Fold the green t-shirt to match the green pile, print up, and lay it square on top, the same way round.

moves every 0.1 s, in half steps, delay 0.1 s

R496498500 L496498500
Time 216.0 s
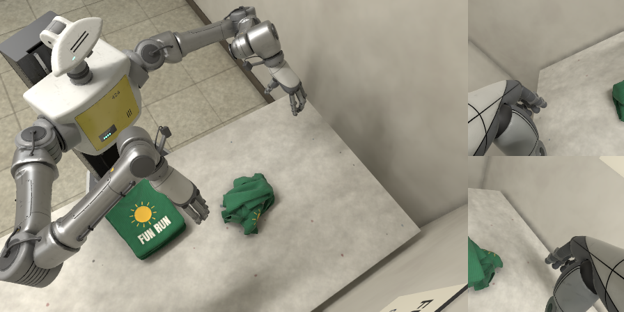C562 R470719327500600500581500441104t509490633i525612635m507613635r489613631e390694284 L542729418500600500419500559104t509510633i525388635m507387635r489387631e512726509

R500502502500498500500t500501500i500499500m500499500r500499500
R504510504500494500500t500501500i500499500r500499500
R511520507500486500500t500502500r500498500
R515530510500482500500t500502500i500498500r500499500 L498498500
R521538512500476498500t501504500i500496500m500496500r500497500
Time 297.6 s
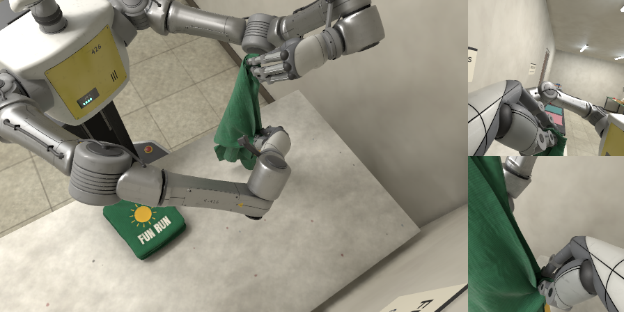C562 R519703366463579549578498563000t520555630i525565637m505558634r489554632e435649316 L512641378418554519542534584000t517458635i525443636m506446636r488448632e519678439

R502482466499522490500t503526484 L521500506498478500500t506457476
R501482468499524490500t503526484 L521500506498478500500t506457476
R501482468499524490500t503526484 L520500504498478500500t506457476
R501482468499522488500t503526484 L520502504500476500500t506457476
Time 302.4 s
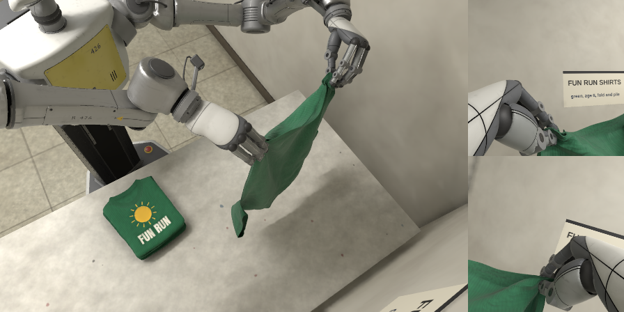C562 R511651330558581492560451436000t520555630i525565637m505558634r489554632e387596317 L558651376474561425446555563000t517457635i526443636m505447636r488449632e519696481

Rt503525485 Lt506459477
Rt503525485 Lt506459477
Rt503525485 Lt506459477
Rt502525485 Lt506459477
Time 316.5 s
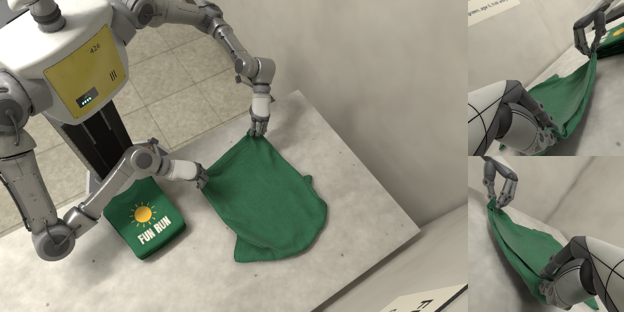C562 R472774367529596500596471493000t520556629i525565637m505558634r489554632e371751309 L523773416496595470498530595000t517457635i526443636m505447636r488449632e475735526

R473540527500494504500t502525485 L471538525505502494500t506459477
R473536525t502525484 L471534523505504494500t506459477
R478530522498496502500t502525484 L476530522t506459477
R482524516t502525484 L482522516502502498500t506459477
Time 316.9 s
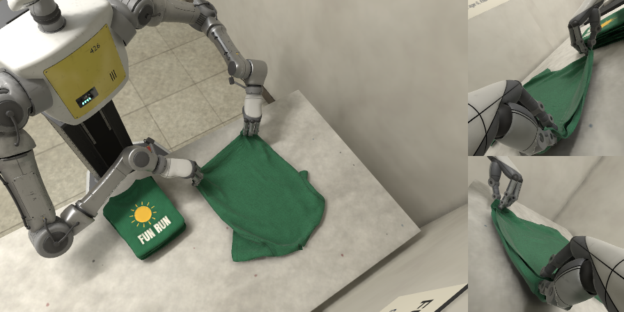C562 R467782373527596500596473496000t520556630i525565637m505558634r489554632e367754312 L517781421499596473501527596000t517457635i526443636m505447636r488449632e469736530

R487516511t502525484 L487516511t506459477
R491508507t502525484 L491508505502500498500t506459477
Rt502525484 Lt506459477
R498498500500498500500t502525484 Lt506459477
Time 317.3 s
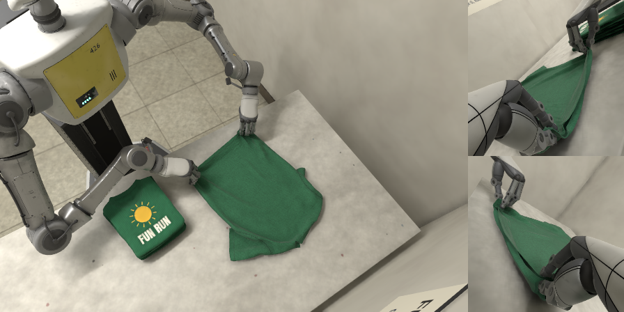C562 R464786375526596500596474498000t520556629i525565637m505558634r489554632e364756314 L515785424500597474501526597000t517457635i526443636m505447636r488449632e466736532

Rt502525484 Lt506459477
Rt502525484 Lt506459477
Rt502525484 Lt506459477
Rt502525484 Lt506459477
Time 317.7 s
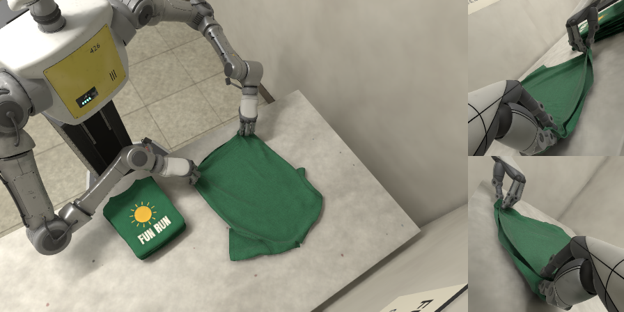C562 R464786375526596500596474499000t520556630i525565637m505558634r489554632e365756314 L515785424500597474501526597000t517457635i526443636m505447636r488449632e466736531

Rt502525484 L498498500t506459477
Rt502525484 Lt506459477
Rt502525484 Lt506459477
Rt502525484 L498498500t506459477
Rt502525484 Lt506459477
Rt502525484 Lt506459477
Rt502525484 Lt506459477
Rt502525484 Lt506459477
Rt502525484 Lt506459477
Rt502525484 Lt506459477
Rt502525484 Lt506459477
Rt502525484 Lt506459477
Rt502525484 Lt506459477
Rt502525484 Lt506459477
Rt502525484 Lt506459477
Rt502525484 Lt506459477
Rt502525484 Lt506459477
Rt502525484 Lt506459477
Rt502525484 Lt506459477
Rt502525484 Lt506459477
Rt502525484 Lt506459477
Rt502525484 Lt506459477
Rt502525484 Lt506459477
Rt502525484 Lt506459477
Rt502525484 Lt506459477
Rt502525484 Lt506459477
Rt502525484 Lt506459477
Rt502525484 Lt506459477
Rt502525484 Lt506459477
Rt502525484 L500498500t506459477
Rt502525484 L502502502t506459477
Rt502525484 L505506507t506459477
Rt502525484 L507508511t506459477
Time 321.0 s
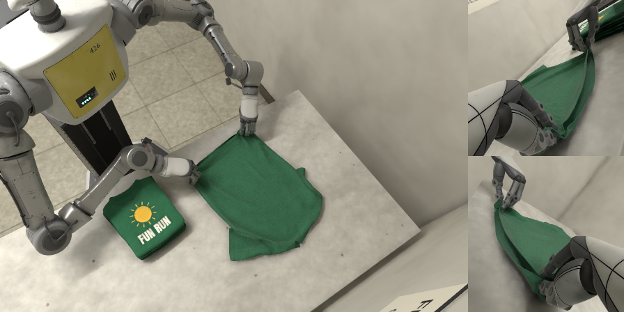C562 R464786375526596500596474498000t520556630i525565637m505558634r489554632e365756314 L515786424500597474501526597000t517457635i526443636m505447636r488449632e466736531

Rt502525484 L509508511t505460478i494524488m500514492
Rt502525484 L507504511t503472487i496516492m500507495r500497500
Rt502525484 L503500508t501489496i498507497m501501498r500495500
Rt502525484 L499498506t500503500i499497499m501493499r500491500
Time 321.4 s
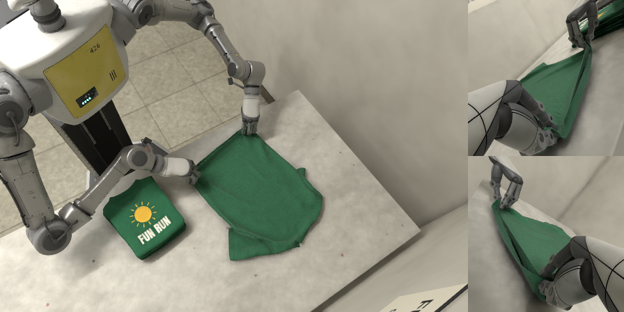C562 R464786375526596500596474499000t520556630i525565637m505558634r489554632e365756314 L517788427500597474501526597000t517457634i526442636m505447636r488448632e467736532

Rt502525484 L499498506t500501500i499501499m501496499r500495500
Rt502525484 L499498506t499504500i499498499m501494499r500494500
Rt502525484 L497498506r500498500
Rt502525484 L497498506t499506500i499495499m500495500r500495500
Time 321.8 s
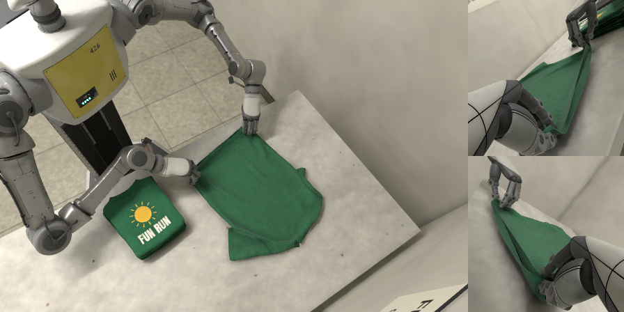C562 R464786375526596500596474498000t520556630i525565637m505558634r489554632e365756314 L518788428500597474501526597004t517459634i525440635m507439635r488439631e466735533

Rt502525484 L495498506t500502500i500497500m500498501r500498500
Rt502525484 L495498506t499504500i500495501m500496501r500495500
Rt502525484 L496498504r500497500
Rt502525484 L496498504t499505500i500495500m500495500r500494500
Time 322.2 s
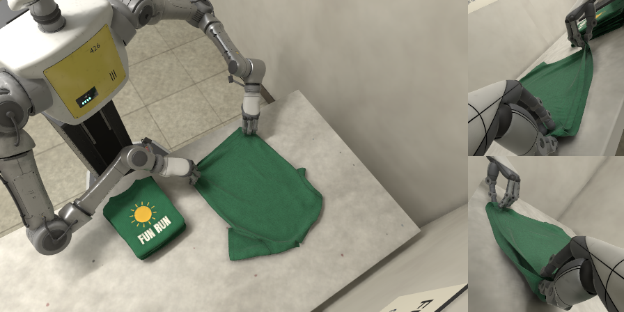C562 R464786375526596500596474499000t520556630i525565637m505558634r489554632e365756314 L517788429500597474501526597012t516464634i525435636m507435636r488435631e466734534

Rt502525484 L495496506t500501500i500499500m500499500r500499500
Rt502525484 L497494506t499504500i500497500m500497500r500496500
Rt502525484 L497492506t500502500i500499500m500499500r500499500
Rt502525484 L497484506t499505500i500495500m500495500r500495500
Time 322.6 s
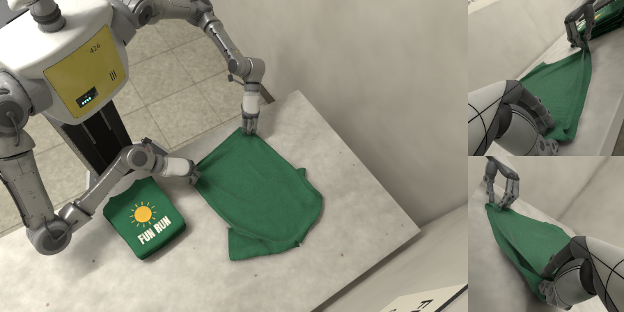C562 R464786375526596500596474499000t520556630i525565637m505558634r489554632e365756314 L517787430500597474501526597018t516466634i525432636m507432636r488432631e465734534

Rt502525484 L497474506t500501500i500499500m500499500r500499500
Rt502525484 L497464506t499503500i500496500m500496500r500496500
Rt502525484 L498460504t500501500i500499500m500499500r500499500
Rt502525484 L498462504t499504500i500495500m500495500r500495500
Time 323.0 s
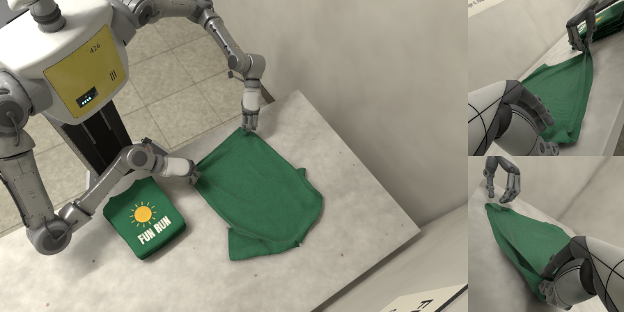C562 R464786375526596500596474499000t520556630i525565637m505558634r489554632e365756314 L517783432500597474501526597025t515470634i525429636m507429636r488428631e466731536

Rt502525484 L498466504t500501500i500499500m499499500r500499500
Rt502525484 L498474504t499504500i500496500m499496500r500496500
Rt502525484 L498482502t499506500i500494500m500494500r500494500
Rt502525484 L498490502
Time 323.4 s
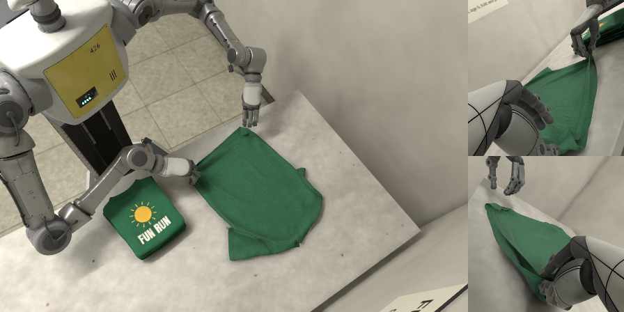C562 R464786375526596500596474499000t520556630i525565637m505558634r489554632e365756314 L517776432500597474501526597031t515473634i525425636m506425636r488425631e467727538

Rt502525484
Rt502525484
Rt502525484
Rt502525484 L496494498
Rt502525484 L497484492502498500500
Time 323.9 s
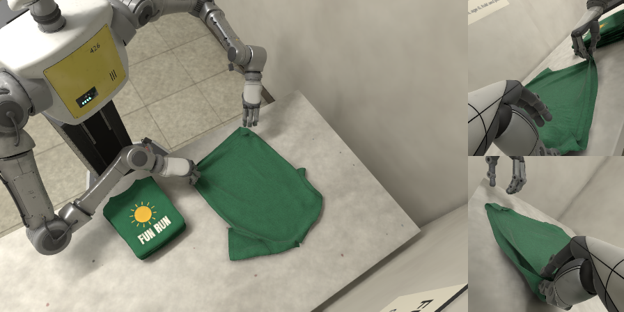C562 R464786375526596500596474499000t520556630i525565637m505558634r489554632e365756314 L517775433500597474501526597043t514478634i525420636m507419636r488419632e467726539

Rt502525484 L496472485504496500500t500501500
Rt502525484 L496458477508492501500
Rt502525484 L495444469510490501500i500499500
Rt502525484 L498434464512488499500t500501500m500499500r500499500
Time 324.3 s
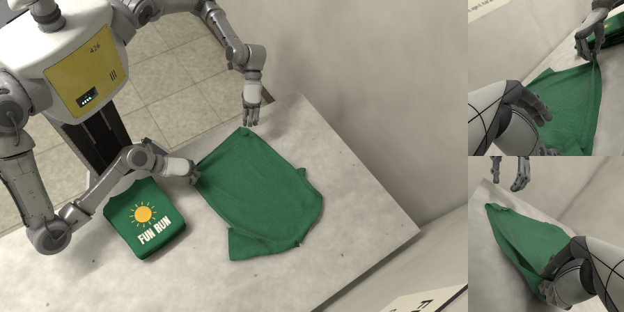C562 R464786375526596500596474499000t520556630i525565637m505558634r489554632e365756314 L517770430500597477498523597043t514479634i525420636m507419636r488419632e469725538

Rt502525484 L499428458512488499500t500501500i500499500
Rt502525484 L499428454512486501500t500501500
Rt502525484 L501428452514486502500t500501500i500499500m500499500r500499500e560496450
Rt502525484 L501432450514486502500t500501500
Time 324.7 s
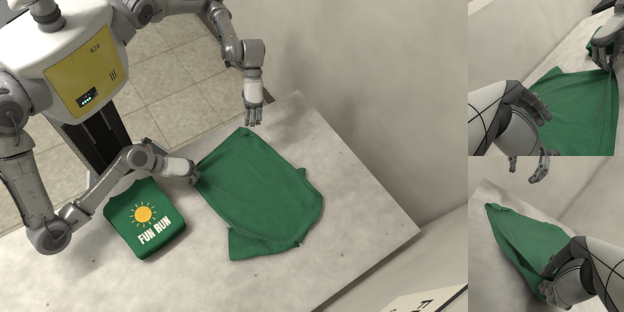C562 R464786375526596500596474498000t520556630i525565637m505558634r489554632e365756314 L517755421501599487488513598045t514480634i525419636m507419636r488418632e482723529

Rt502525484 L502434448512486501500t500502500i500499500m500499500r500499500
Rt502525484 L502436446512486501500
Rt502525484 L504438446514488502500i500499500m500499500r500499500
Rt502525484 L504440444514490502500i500499500
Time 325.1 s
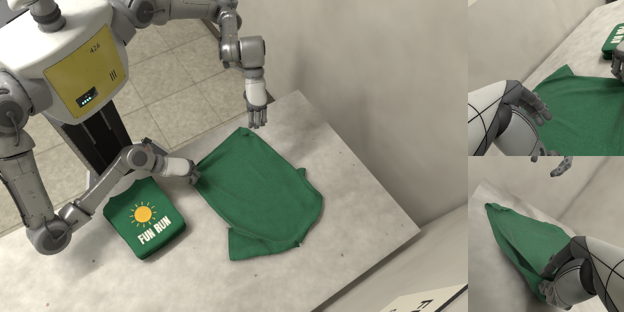C562 R464786375526596500596474498000t520556630i525565637m505558634r489554632e364756314 L518742411501600497478503598048t513481634i525418636m507418636r488417631e496719516

Rt502525484 L506440442512492503500t500501500i500498500m500498500r500498500
Rt502525484 L508444441510494503500
Rt502525484 L509446439510494503500t500501500
Rt502525484 L511448435512494503500t500501500
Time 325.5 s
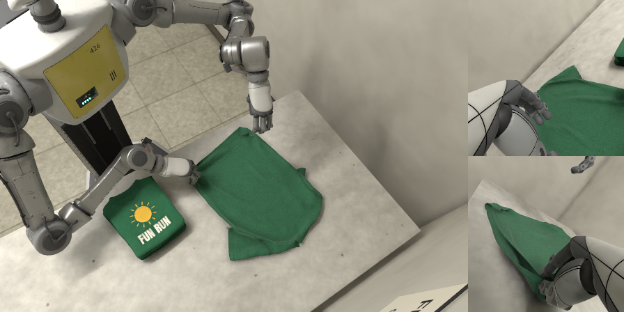C562 R464786375526596500596474498000t520556630i525565637m505558634r489554632e365756314 L520732401498600505473495596050t513482634i525416636m507416636r488415631e506715503

Rt502525484 L513450435512494503500t500502500i500499500m500499500r500499500
Rt502525484 L513456439510494501500
Rt502525484 L510464447508496501500
Rt502525484 L506474460506498501500
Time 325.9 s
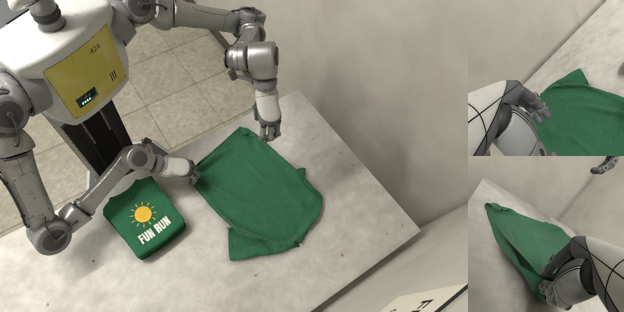C562 R464786375526596500596474498000t520556630i525565637m505558634r489554632e364756314 L523722388496599514469486594052t513483634i525415636m507415636r488415631e515707484

Rt502525484 L503482474
Rt502525484 L501490488500498500500
Rt502525484 L498496498
Rt502525484
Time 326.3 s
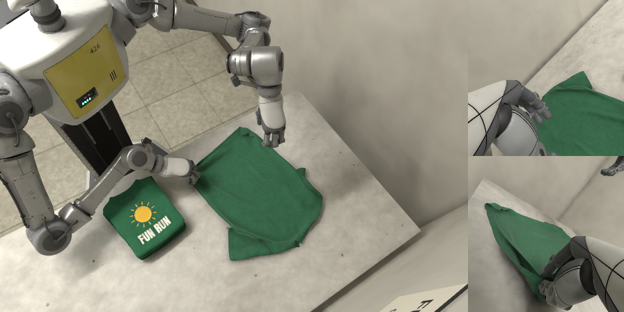C562 R464786375526596500596474498000t520556630i525565637m505558634r489554632e364756314 L524718382495598517468483593053t513484634i525415636m507415636r488414631e518704475

Rt502525484
Rt502525484 L496500496
Rt502525484 L494508481
Rt502525484 L492520465498502500500t500499500i500501500m500501500r501501500
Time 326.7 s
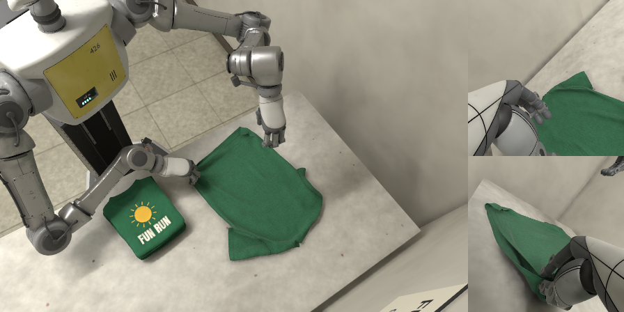C562 R464786375526596500596474498000t520556630i525565637m505558634r489554632e364756314 L524718381494599516468483593053t513484634i525415636m507415636r488414631e518704475

Rt502525484 L488532444496504498500
Rt502525484 L486542428496504498500r500502500
Rt502525484 L483550414494506497500t500494499i500503499m500502499
Rt502525484 L484556408494506497500t500498500i500502500m500503500r500502500
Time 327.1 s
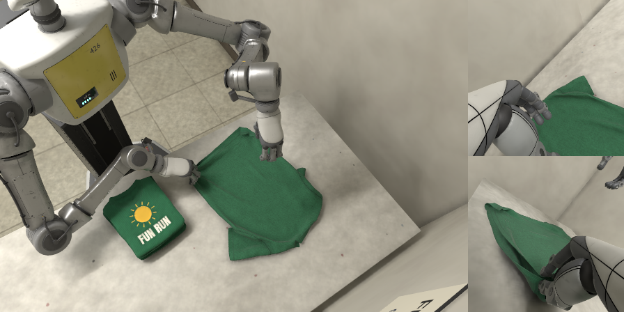C562 R464786375526596500596474498000t520556630i525565637m505558634r489554632e364756314 L523725371495599515470484594051t513483634i525416636m507415636r489415631e517708467

Rt502525484 L482558408494506497500t500495500i500503500m500502500
Rt502525484 L483556412492506497500t500501500i500499500
Rt502525484 L483554416492506497500t500499500i500501500m500501500r500502500
Rt502525484 L484554420492506497500t500494499i500504499m500503499r500503500
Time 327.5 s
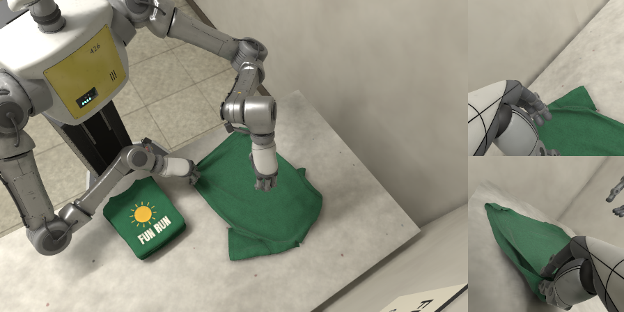C562 R464786375526596500596474498000t520556630i525565637m505558634r489554632e364756314 L520737352497599512473488596045t514479634i525418635m507418636r489417631e514715452

Rt502525484 L486554426492506499500t500498500i500502500m500502500r500502500
Rt502525484 L487554430492506499500t500499500r500502500
Rt502525484 L489552434492504497500t500494499i500503500m500503500
Rt502525484 L489550438492504497500t500499500i500501500m500502500r500502500
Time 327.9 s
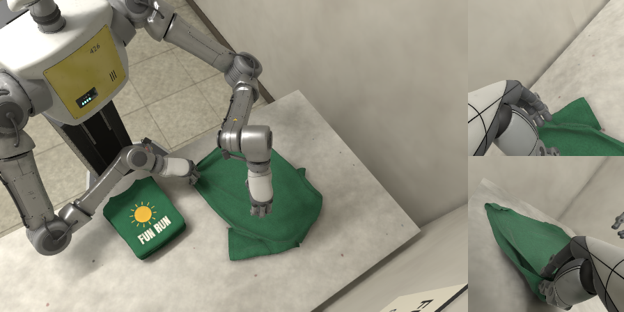C562 R464786375526596500596474498000t520556630i525565637m505558634r489554632e364756314 L518748336497600508478492597041t514477634i525420635m507420635r489420631e509720441

Rt502525484 L490550445492506497500t500499500i500501500r500502500
Rt502525484 L491548451492506497500t500494499i500504499m500503499r500503500
Rt502525484 L493548457492506497500t500500501i500501500m500502500
Rt502525484 L494546463492506497500t499500500m500501500
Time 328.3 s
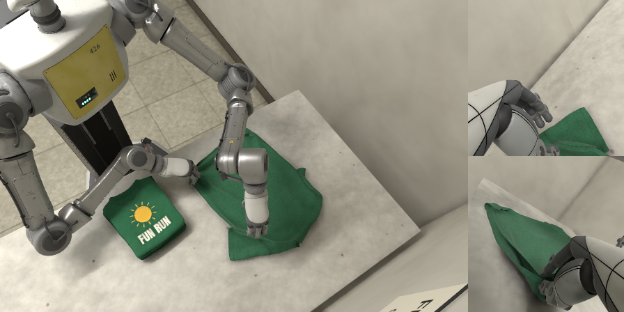C562 R464786375526596500596474498000t520556630i525565637m505558634r489554632e364756314 L516759323499600504481496598035t515473634i525423635m507423635r489422631e504724432

Rt502525484 L495546469t500495499i500503500m500502500
Rt502525484 L497546472496502500500t500501500i500500501m500501500
Rt502525484 L499544474t500499500
Rt502525484 L497542475t499504501i500499500
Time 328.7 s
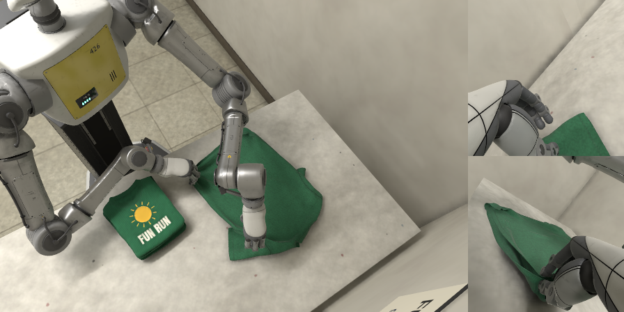C562 R464786375526596500596474498000t520556630i525565637m505558634r489554632e364756314 L515769316500600501484499599029t515470633i525425635m507425635r489424631e499727427

Rt502525484 L496542477i500501500
Rt502525484 L498540482
Rt502525484 L498538484
Rt502525484 L499536488
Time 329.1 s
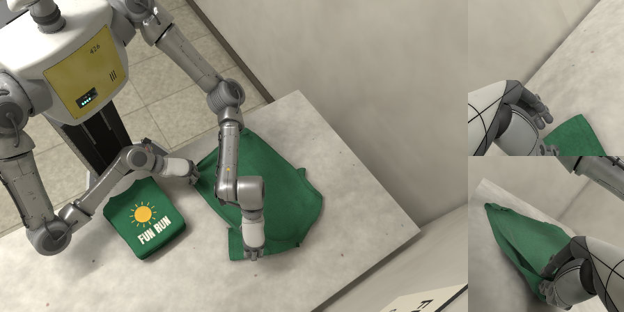C562 R464786375526596500596474498000t520556630i525565637m505558634r489554632e364756314 L515779310500600500484500599033t515473634i525425636m507425635r489424631e494729421

Rt502525484 L497532492
Rt502525484 L498526496
Rt502525484 L498518498
Rt502525484 L500512500
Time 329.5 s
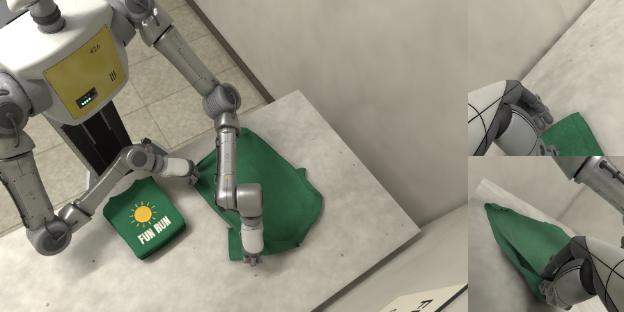C562 R464786375526596500596474498000t520556630i525565637m505558634r489554632e364756314 L515785308500600500484500599033t515474634i525425636m507425635r489424631e492730419

Rt502525484
Rt502525484
Rt502525484
Rt502525484
Rt502525484
Rt502525484
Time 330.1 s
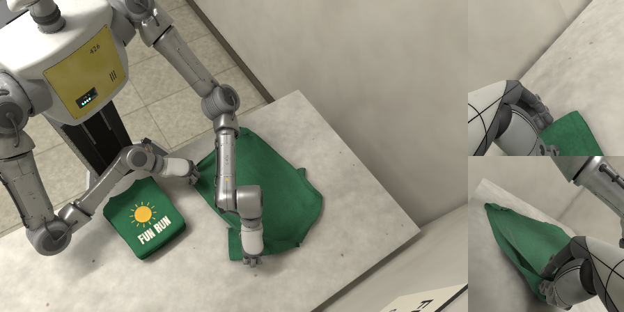C562 R464786375526596500596474498000t520556630i525565637m505558634r489554632e364756314 L515787308500600500484500599033t515474634i525425636m507425635r489424631e491730418

Rt502525484 L500498504
Rt502525484
Rt502525484 L500498504
Rt502525484
Rt502525484
Rt502525484
Rt502525484
Rt502525484 L500500502
Rt502525484 L500502504
Rt502525484 L498506504
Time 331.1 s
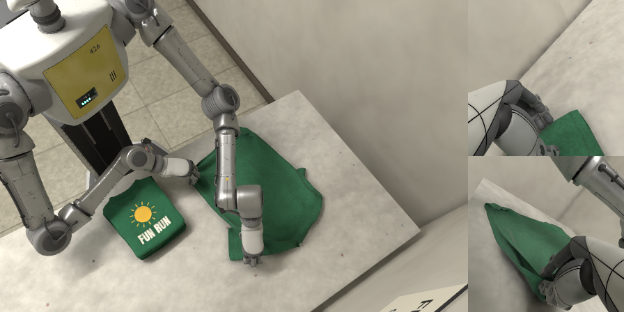C562 R464786375526596500596474498000t520556630i525565637m505558634r489554632e364756314 L515787308500600500484500599033t515474634i525425636m507425635r489424631e491730418

Rt502525484 L498508504
Rt502525484 L498508504
Rt502525484 L500508504
Rt502525484 L498508504
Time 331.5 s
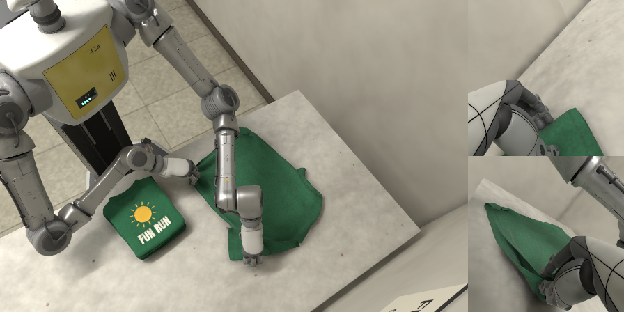C562 R464786375526596500596474498000t520556630i525565637m505558634r489554632e364756314 L515789309500600500484500599033t515474634i525425636m507425635r489424631e490731418

Rt502525484 L498506502
Rt502525484 L498502502
Rt502525484 L498502502
Rt502525484
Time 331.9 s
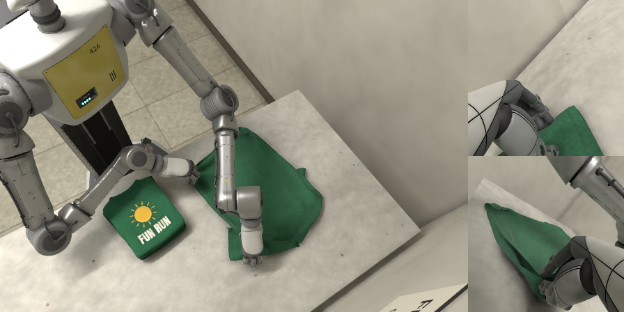C562 R464786375526596500596474498000t520556630i525565637m505558634r489554632e364756314 L515791309500600500484500599033t515474634i525425636m507425635r489424631e490732418

Rt502525484 Lt500501500
Rt502525484
Rt502525484 Lt500500501i500501500r500501500
Rt502525484 Lt500499500
Rt502525484 L498502504i500501500
Rt502525484 L497502506t500497499i500502499r500503500
Rt502525484 L497502506t501490498i500506499m500502500r500506500
Rt502525484 L497502506t502478494i499512497m500506498
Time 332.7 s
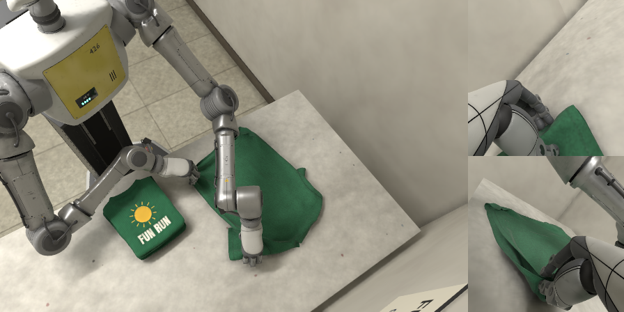C562 R464786375526596500596474498000t520556630i525565637m505558634r489554632e364756314 L515791309500600500484500599030t515472634i525427635m507425635r489426631e490732418

Rt502525484 L497500508t503467488i498518495m499510497
Rt502525484 L499500508t504467485i498519493m499511497r500503500
Rt502525484 L499498506t502477489i498515495m500509498r500504500
Rt502525484 L499498506t502477488i498516493m500507498r500504500
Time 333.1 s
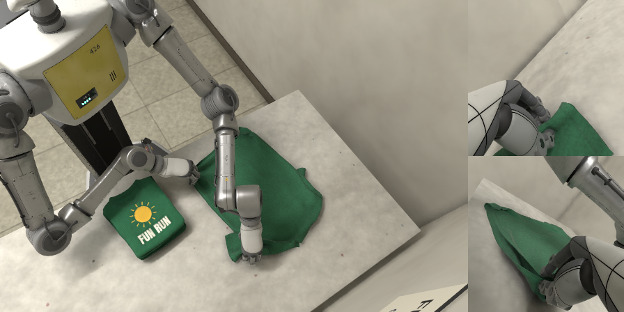C562 R464786375526596500596474498000t520556630i525565637m505558634r489554632e364756314 L515791310500600500484500599000t519452629i524436633m506435633r489432631e490733420

Rt502525484 L497498506t502478489i498517493m500507498r500504500
Rt502525484 Lt501481491i499516494m500506499r500504500
Rt502525484 Lt500486494i499514496m500505499
Rt502525484 Lt500489495i499512496m500504499r500503500
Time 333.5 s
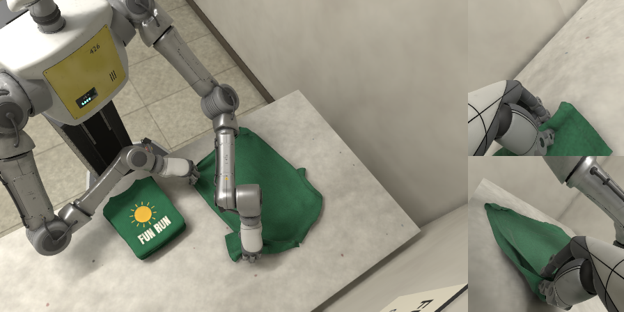C562 R464786375526596500596474498000t520556630i525565637m505558634r489554632e364756314 L515791310500600500484500599000t519452630i524436634m506436633r489437631e490733420

Rt502525484 Lt500488496i499513496
Rt502525484 L500498504t500487495m500504499r500502500
Rt502525484 L497498506t502476488i498519492m500508497
Rt502525484 Lt502476488r500502500
Rt502525484 Lt502477489i497518493
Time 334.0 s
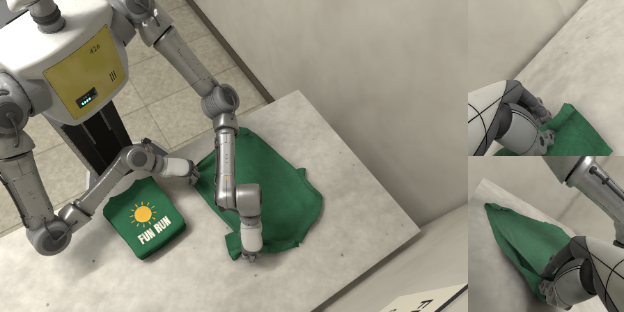C562 R464786375526596500596474498000t520556630i525565637m505558634r489554632e364756314 L515791311500600500484500599000t518452631i526437635m507437634r489440632e490733421

Rt502525484 Lt502477488i496519492m499508497
Rt502525484 L500500502t503472484i495522490m499510496
Rt502525484 Lt503471484i496523490r500501500
Rt502525484 Lt503471484m500509496
Rt502525484 Lt503471483
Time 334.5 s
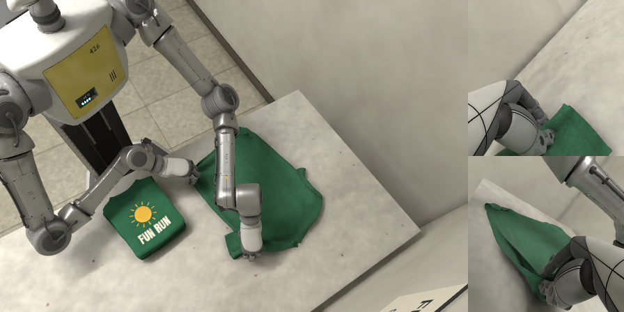C562 R464786375526596500596474498000t520556630i525565637m505558634r489554632e364756314 L515791311500600500484500599000t518452631i518436635m506440633r489441632e490733421

Rt502525484 Lt503471483i504524490
Rt502525484 Lt503471483m500508497
Rt502525484 Lt503470483
Rt502525484 Lt503470483r500501500
Rt502525484 Lt503470483i503525489
R500498502500500502500t502525484 L500496504t503470483
R500496504500498502500t502525484 L498490504498502500500t503470483
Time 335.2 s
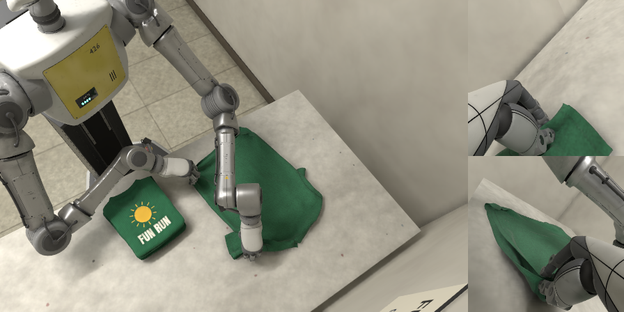C562 R464786375526596500596474498000t520556630i525565637m505558634r489554632e364756314 L515791311500600500484500599000t519451631i522436636m506440634r489442632e491733421

R502494504500494504500t502525484 L498480504496504500500t503470483m500509496r500501500
R501492506499492506500t502525484 L500470504496504500500t503470483i495525489
R503490506499490508500t502525484 L503462506496504500500t503470483
R505490507499488508500t502525484 L505458509494506499500t503470483r500501500
